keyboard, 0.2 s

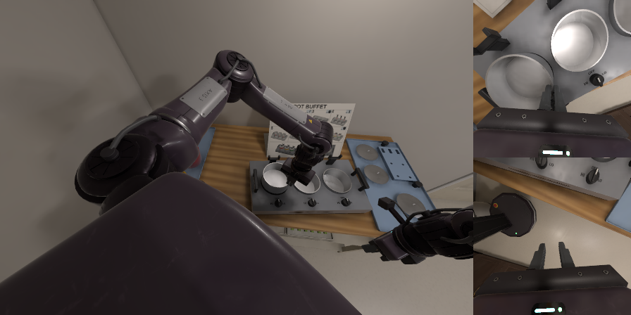R 406 545 51, 0 100 0, 94 0 35, 26. L 227 615 297, 0 100 0, 78 0 -62, 4. Base. Head 47 55. Camera 762, 0 82 57, 100 0 0

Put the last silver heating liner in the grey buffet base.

L> a1 f7 x4
